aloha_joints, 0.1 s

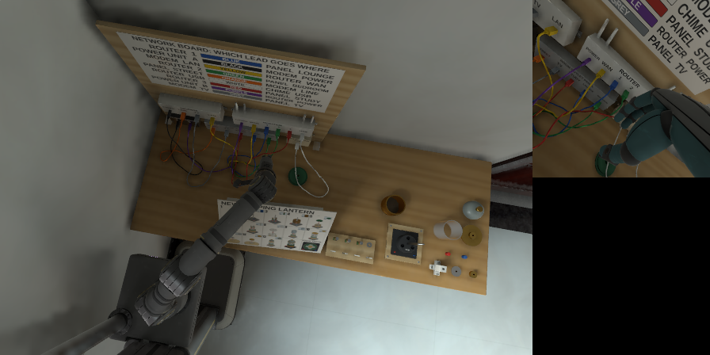R joints 39 32 8 65 17 56 -34, 552 -255 300, -5 7 -100, 99 -8 -6, 35, tips 13 15 105, 18 63 105, 3 64 105. Torso joints 572. Base. Camera 324 -296 1356, 19 2 -98, 18 -98 1
[0.684, 0.564, 0.132, 1.130, 0.300, 0.973, -0.591, 0.44, 0.013, 0.015, 0.105, 0.018, 0.063, 0.105, 0.003, 0.064, 0.105, 0.572, 0.000, 0.000, 0.000]

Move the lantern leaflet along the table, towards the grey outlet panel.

[0.757, 0.625, 0.108, 0.944, 0.233, 1.251, -0.733, 0.44, 0.013, 0.015, 0.105, 0.018, 0.063, 0.106, 0.003, 0.063, 0.106, 0.572, 0.000, 0.000, 0.000]
